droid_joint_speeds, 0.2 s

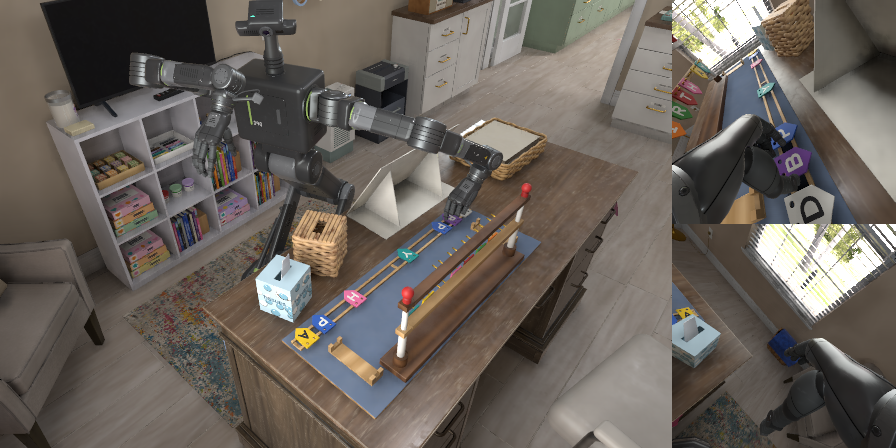R joints 120 7 -86 97 -99 94 -91, 429 76 1149, 0 0 -100, 100 0 0, 96, tips 15 -12 123, 21 106 124, 4 106 125, -13 107 122, -28 104 102. L joints 103 78 113 72 80 97 17, -49 640 827, -4 -13 -99, -95 31 0, 31, tips 15 -15 124, 15 -79 126, 7 -44 74, -10 -40 66, -21 -39 60. Torso joints 281. Base. Camera 1325 866 1838, -70 -35 -62, -43 90 -1

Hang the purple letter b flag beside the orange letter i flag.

[0.00, 0.00, 0.00, 0.00, 0.00, 0.00, 0.00, 0.00, 0.000, 0.000, 0.000, 0.000, 0.000, 0.000, 0.000, 0.000, 0.000, 0.000, 0.000, 0.000, 0.000, 0.000, 0.000, 0.04, 0.11, 0.17, -0.11, -0.11, -0.18, 0.05, 0.68, 0.000, 0.000, 0.000, 0.000, 0.000, 0.000, 0.000, 0.000, 0.000, 0.000, 0.000, 0.000, 0.000, 0.000, 0.000, 0.000, 0.000, 0.000, 0.00]
